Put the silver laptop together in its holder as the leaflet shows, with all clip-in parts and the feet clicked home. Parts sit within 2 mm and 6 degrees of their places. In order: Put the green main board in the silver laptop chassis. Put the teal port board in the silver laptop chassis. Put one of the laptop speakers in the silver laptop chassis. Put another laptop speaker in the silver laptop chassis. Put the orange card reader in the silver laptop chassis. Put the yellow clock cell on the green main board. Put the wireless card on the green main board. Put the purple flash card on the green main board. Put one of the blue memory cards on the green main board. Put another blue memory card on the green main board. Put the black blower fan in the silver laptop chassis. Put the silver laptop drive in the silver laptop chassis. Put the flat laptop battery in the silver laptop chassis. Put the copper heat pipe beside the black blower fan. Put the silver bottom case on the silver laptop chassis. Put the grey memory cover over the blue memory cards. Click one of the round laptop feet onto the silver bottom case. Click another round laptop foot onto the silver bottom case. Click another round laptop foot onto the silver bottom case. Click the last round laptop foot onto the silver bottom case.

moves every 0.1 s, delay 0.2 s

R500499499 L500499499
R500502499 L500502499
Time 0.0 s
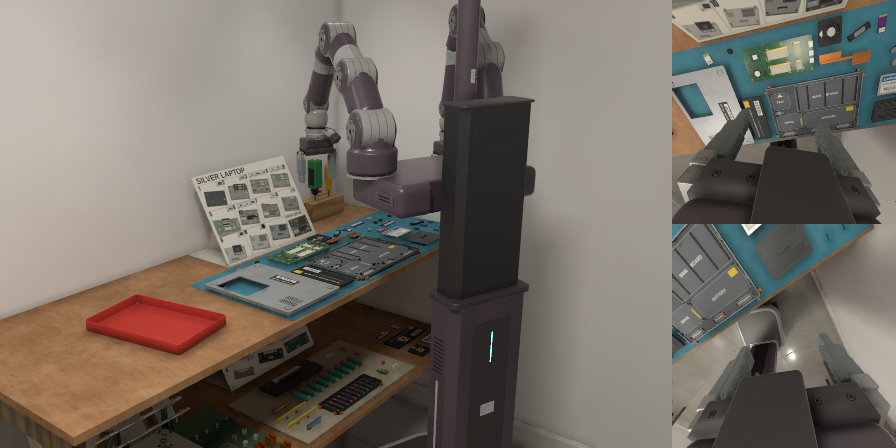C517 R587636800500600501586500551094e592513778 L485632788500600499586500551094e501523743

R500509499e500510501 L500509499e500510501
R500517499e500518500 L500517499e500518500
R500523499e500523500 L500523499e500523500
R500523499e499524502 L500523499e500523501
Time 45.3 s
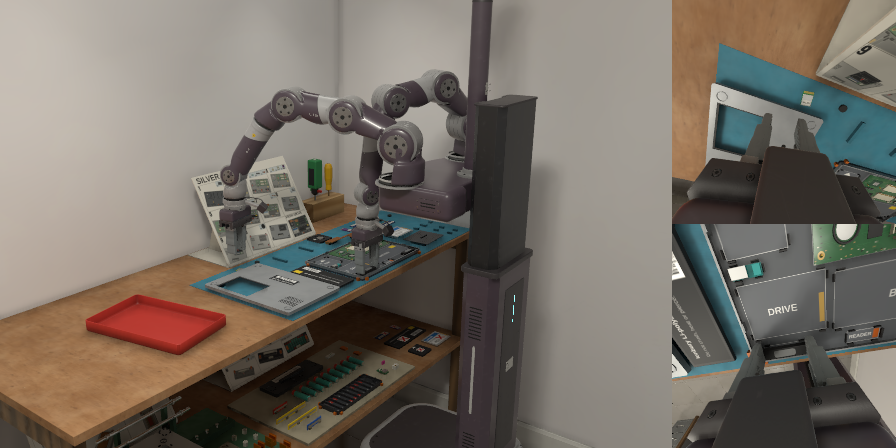C517 R522691753500600499561501579059e539567761 L427677751500600500547500588034e470566737

R501500500501500500510
R501499500501500500506
hold
hold
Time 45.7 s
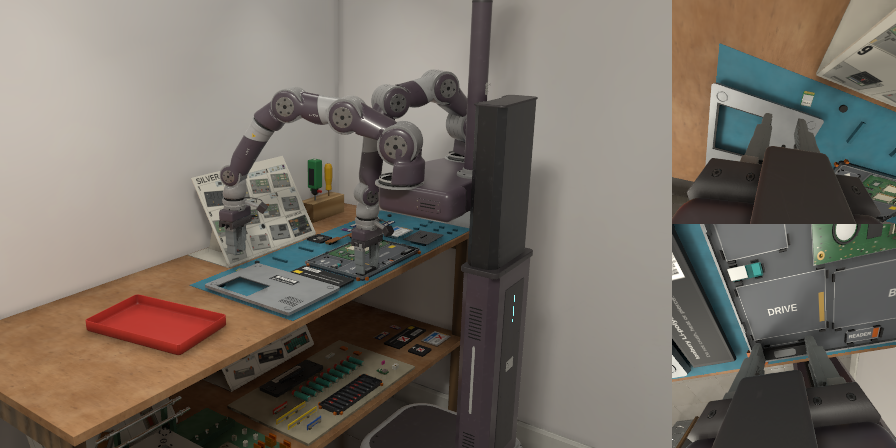C517 R521691753500600500561500579069e539567761 L427677751500600500547500588034e470566737

hold
hold
hold
hold
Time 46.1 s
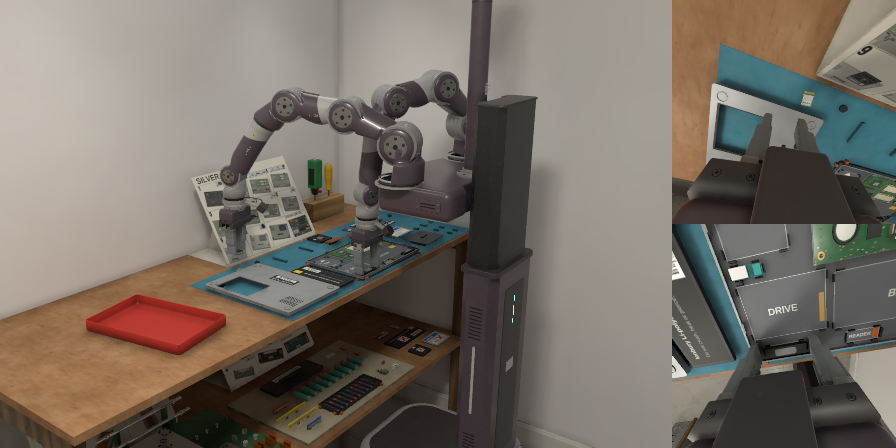C517 R522691753500600500561500579065e539567761 L427677751500600500547500588034e470566737

R501498500
R502490500
R502481503
R504476518
R507477535500501500490
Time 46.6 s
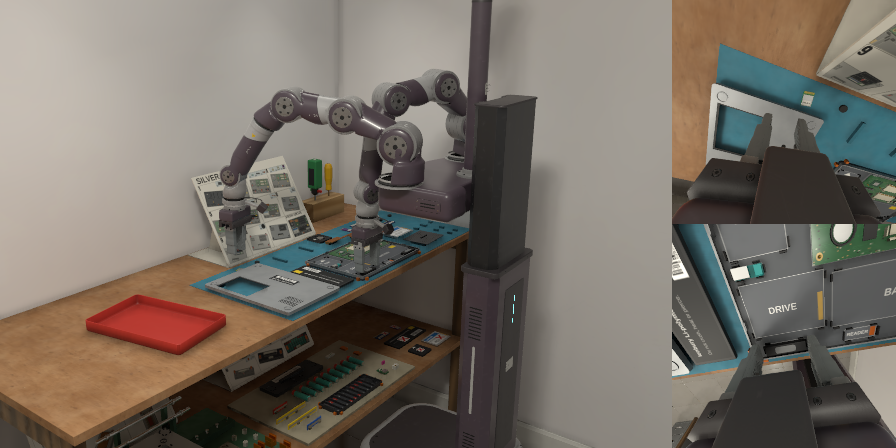C517 R522689753500600500561500579065e539566761 L426677751500600500547500588034e470566737

R509485550
R511494558500500499500
R512499562
R512500561
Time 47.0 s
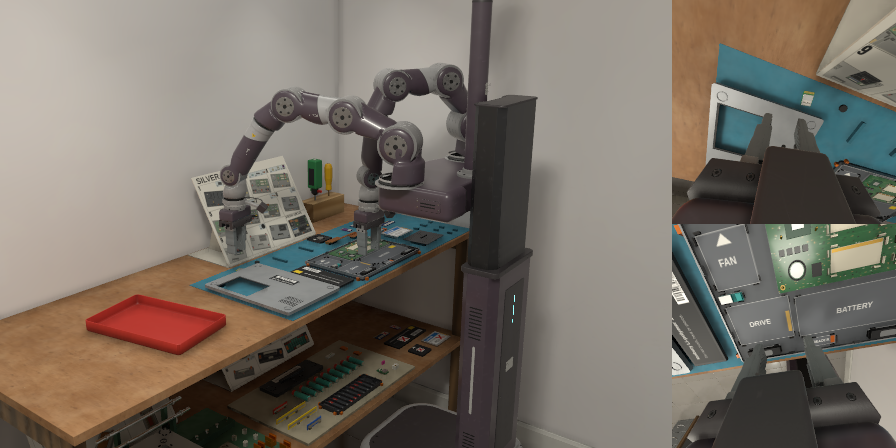C517 R524681769500600500562500579055e540557771 L427677751500600500547500588034e470566737

R512500560
R511499560500500500500
R511499561
R510499561
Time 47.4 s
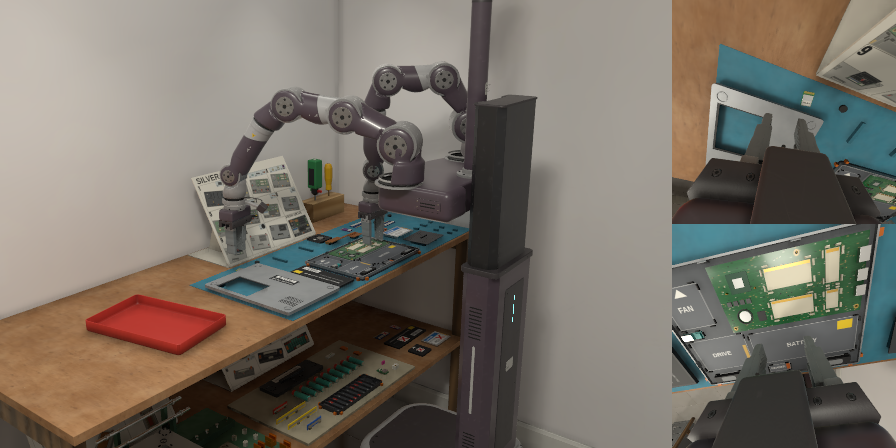C517 R528681794500600500562500579055e538555790 L427677751500600500547500588034e470566737

R509499561
R508499562
R508499563
R508498562
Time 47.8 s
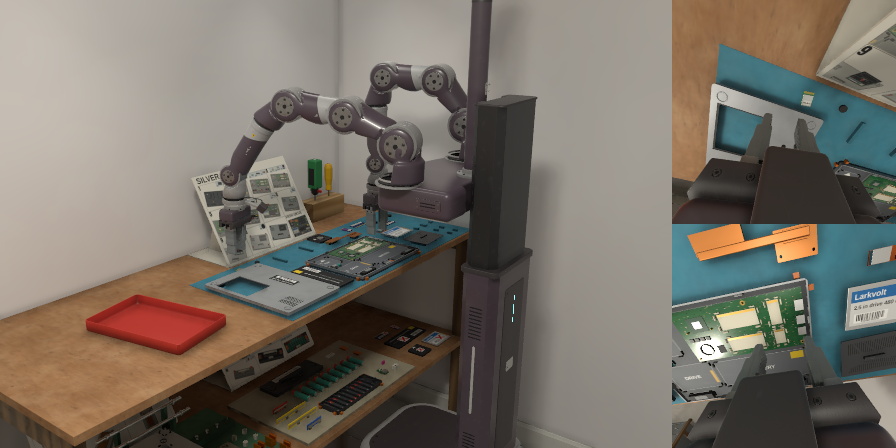C517 R533682819500600500562500579055e540555813 L427677751500600500547500588034e470566737

R508498563
R509499562500500501500
R509502556
R508504547
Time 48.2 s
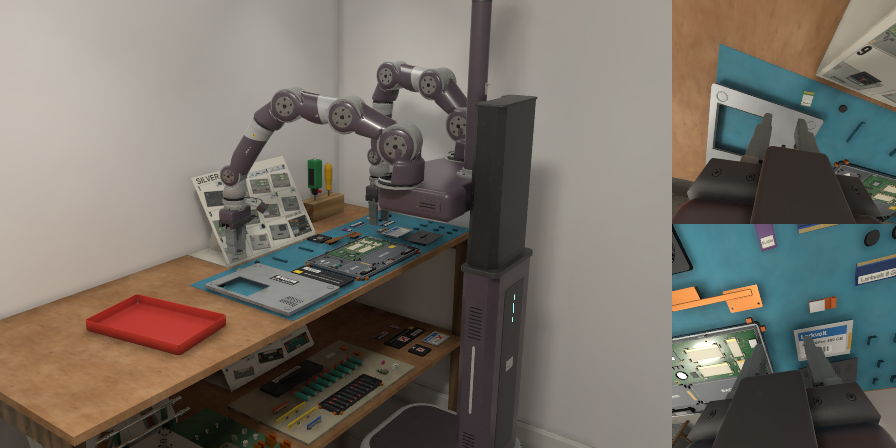C517 R536681845500600499561500579055e547556832 L427677751500600500547500588034e470566737

R506508530
R504511513
R501508503
hold
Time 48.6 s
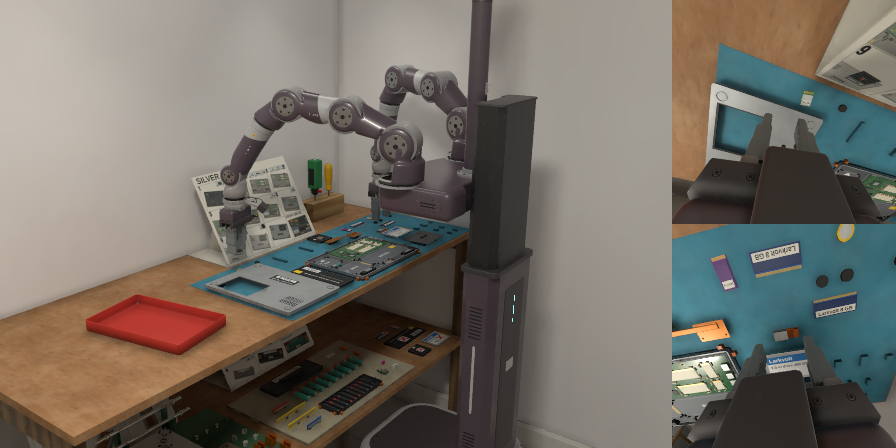C517 R539684861500600499561501579055e554560843 L427677751500600500547500588034e470566737

hold
hold
R501506500
R501512500
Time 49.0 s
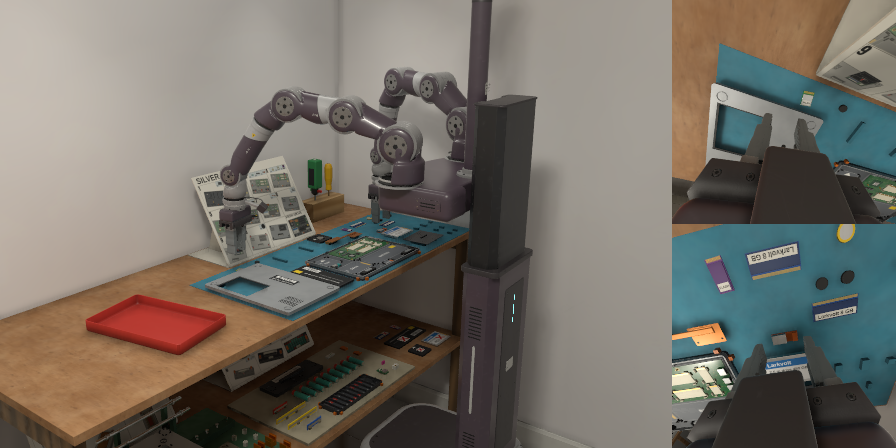C517 R539685861500600500561500579055e553562844 L427677751500600500547500588034e470566737

R501516500
R501516500
R502514500
R501510500
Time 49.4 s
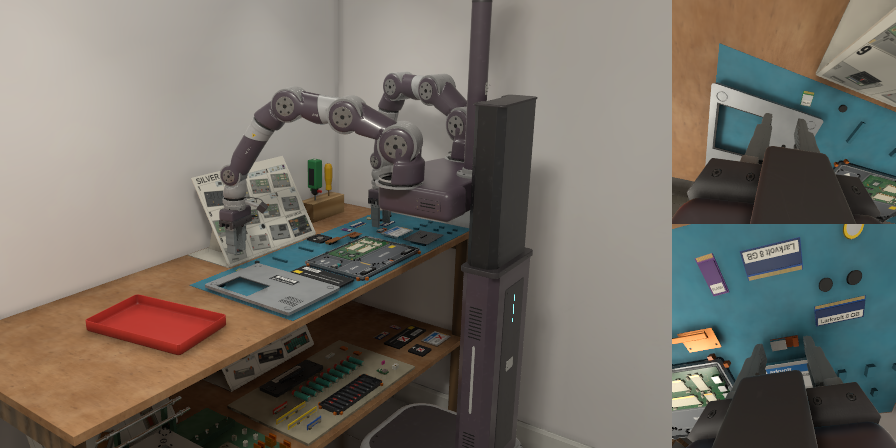C517 R539690861500600500561500579055e553566845 L427677751500600500547500588034e470566737

R501505499
hold
hold
hold
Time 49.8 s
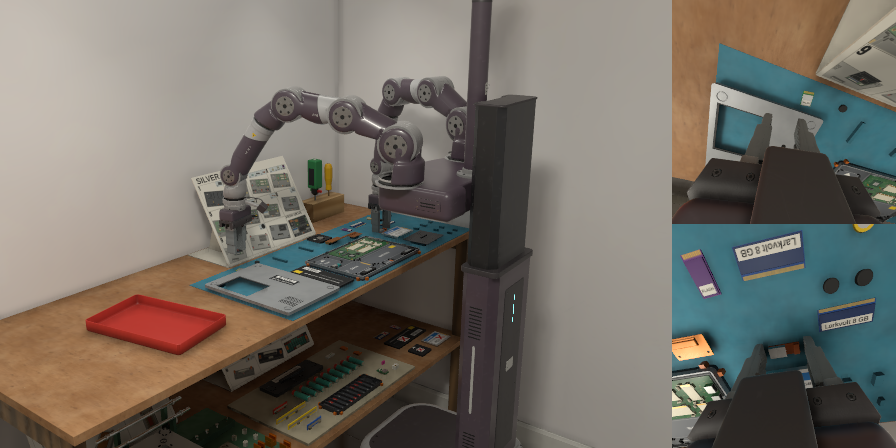C517 R539694861500600500561500579055e552570846 L427677751500600500547500588034e470566737

R501499500500501500482
hold
R501499500500500500500
hold
R501495499500500500493
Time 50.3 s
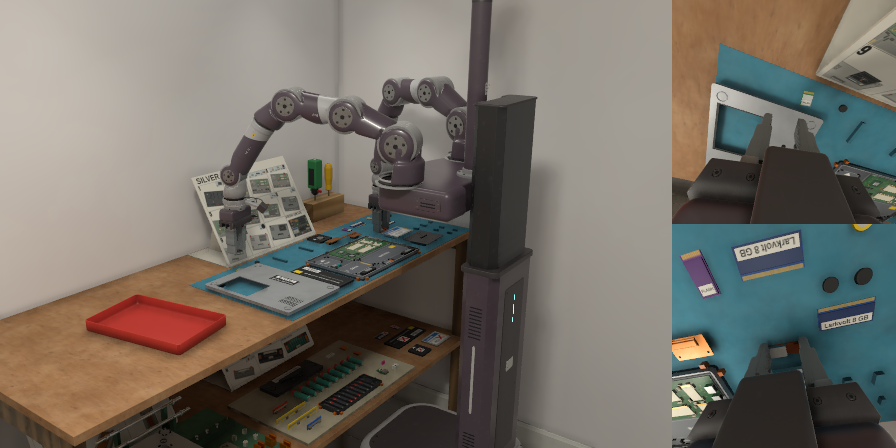C517 R539694862500600500562500578041e552570846 L427677751500600500547500588034e470566737

R500486499500500500504
R500476493
R501468481
R501471465
R500482451
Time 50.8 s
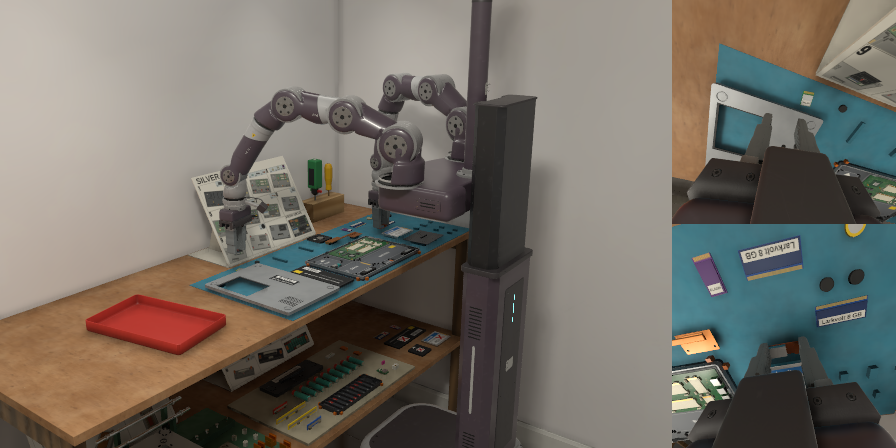C517 R539689861500600500562500579041e552565845 L427677751500600500547500588034e470566737

R501494442
R501498439e476494469 Le501501500
R501499440e474497466 Le501501500
R501500441
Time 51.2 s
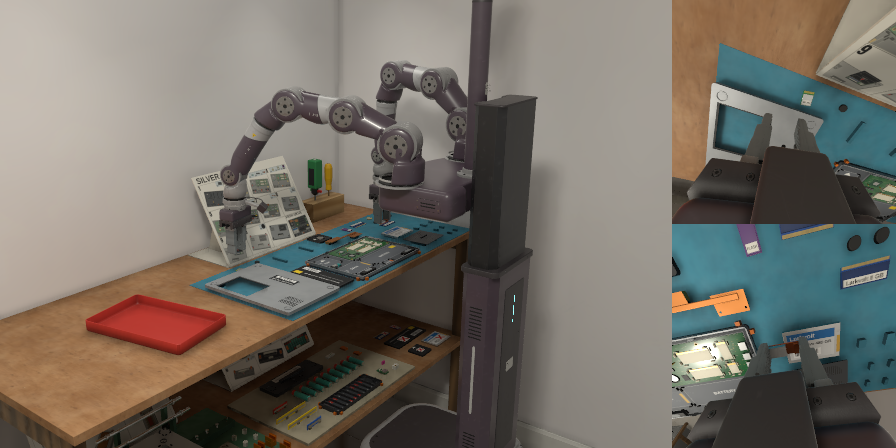C517 R539681842500600500562500579041e548556834 L427677751500600500547500588034e470566737

R501500440
R501499440
R501500440500499500500
R501500441
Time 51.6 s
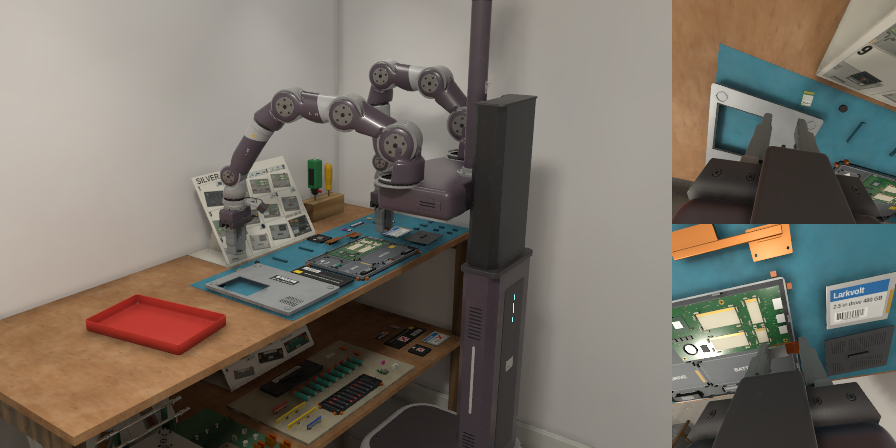C517 R538681818500600501562499578041e539554817 L427677751500600500547500588034e470566737

R501500442
R501500443
R501504450
R501510461
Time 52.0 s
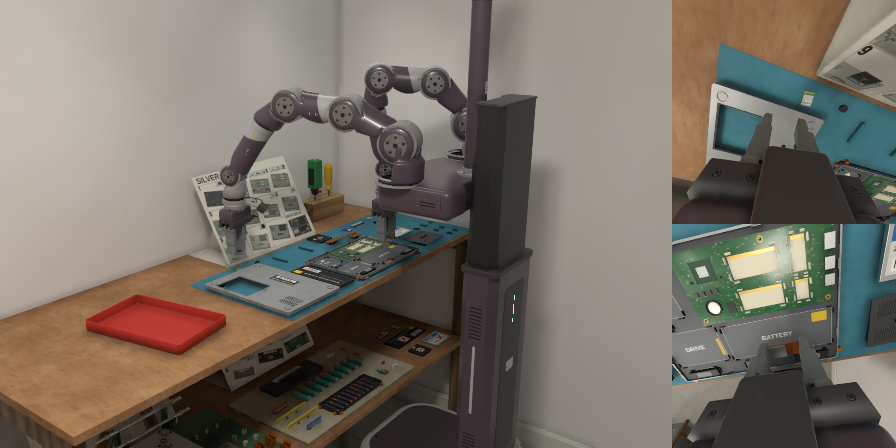C517 R538681793500600501561499579041e533555792 L427677751500600500547500588034e470566737

R500514475
R500515489
R501513497
R501509500
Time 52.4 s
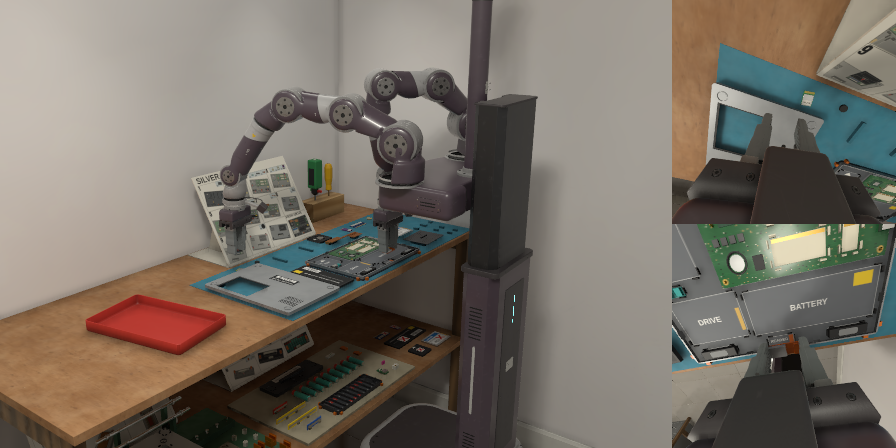C517 R539685776501600501561499579041e533558774 L427677751500600500547500588034e470566737

R501505500
R501502500
hold
hold
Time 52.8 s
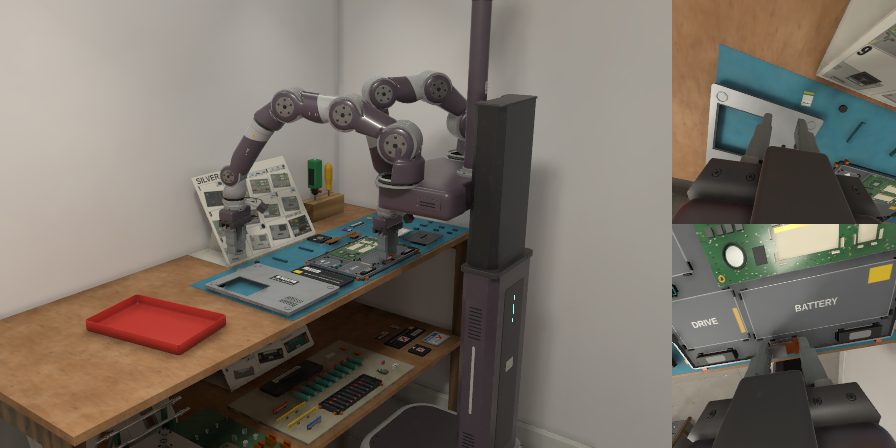C517 R538689775501600500561500579041e532563773 L427677751500600500547500588034e470566737

R501503500
R501506500
R502505500500501500500
R502503500
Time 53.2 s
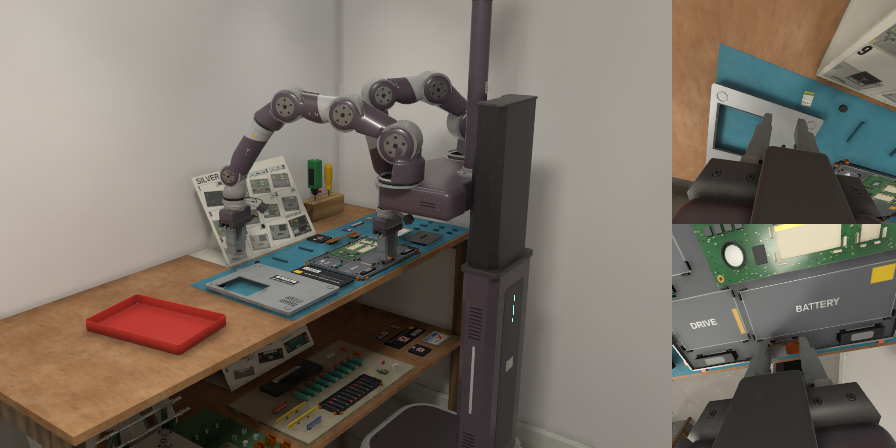C517 R538690775500600500561500579041e532563773 L427677751500600500547500588034e470566737

R501503500
hold
R501502500
R501502500
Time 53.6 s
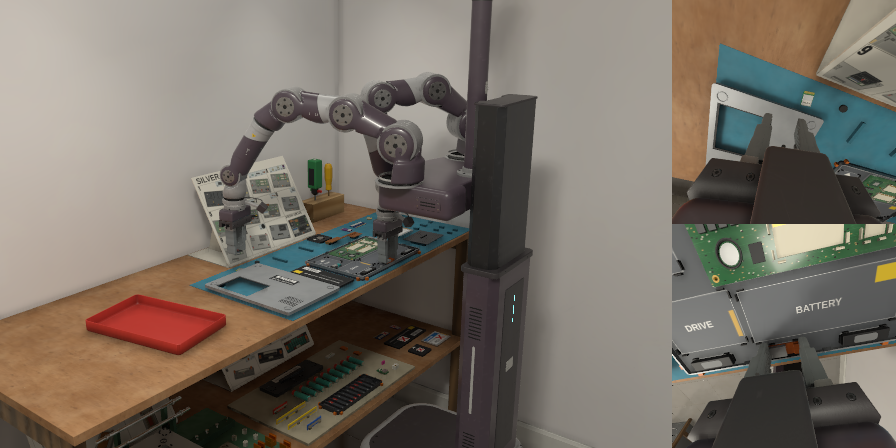C517 R538692775501600500562500579041e531565773 L427677751500600500547500588034e470566737

hold
hold
R501501500
R501500500500500500510
R501500500500500500506
